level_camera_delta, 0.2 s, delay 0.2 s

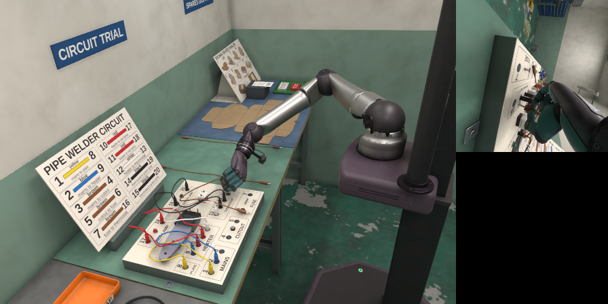R -70 735 1028, -80 54 -26, 31 0 -95, 0, tips 18 35 106, 19 55 108, 7 44 65, -10 42 58, -22 41 52. Base. Camera 1591, -3 50 87, 100 7 0

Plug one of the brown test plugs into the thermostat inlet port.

R502505503t500504498i501496498m500500501r500500500l500500500 B500500500
